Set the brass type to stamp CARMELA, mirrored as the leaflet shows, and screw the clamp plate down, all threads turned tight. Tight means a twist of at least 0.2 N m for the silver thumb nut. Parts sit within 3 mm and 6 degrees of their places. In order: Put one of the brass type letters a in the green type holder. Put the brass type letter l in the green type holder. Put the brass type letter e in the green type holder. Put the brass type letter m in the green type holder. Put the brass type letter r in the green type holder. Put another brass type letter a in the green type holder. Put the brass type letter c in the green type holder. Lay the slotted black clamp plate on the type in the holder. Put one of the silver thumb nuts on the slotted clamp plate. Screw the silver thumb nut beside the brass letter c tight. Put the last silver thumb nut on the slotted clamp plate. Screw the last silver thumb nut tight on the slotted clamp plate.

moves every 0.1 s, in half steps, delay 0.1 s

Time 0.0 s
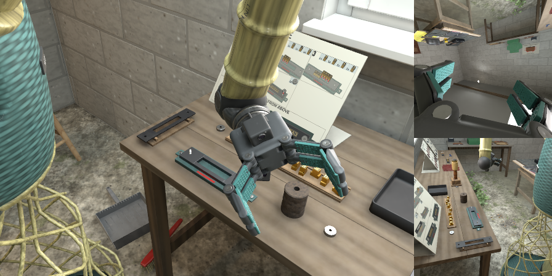C537 R526582333522507403590460518112e522464354

hold
B497500504
B488500514
R497498501 B477499528
R493496503 B466499542
B456498552
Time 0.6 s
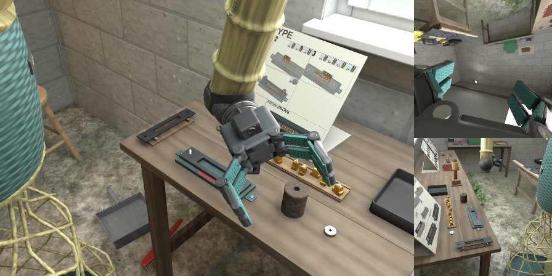C537 R523582340528507404589460523112e518464359

R498498503 B448497562
B444496568
B441496570
B439496571
B442496568
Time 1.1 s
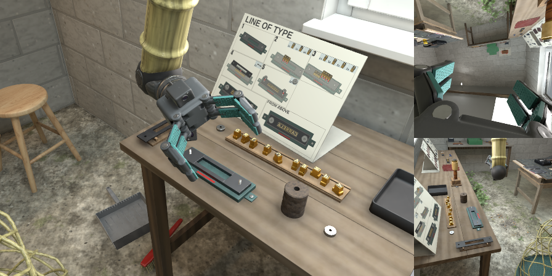C537 R502582364551507414580460545112e494464381

B446497563
B452497555
B460498546
B471499532
R503502499 B483499519
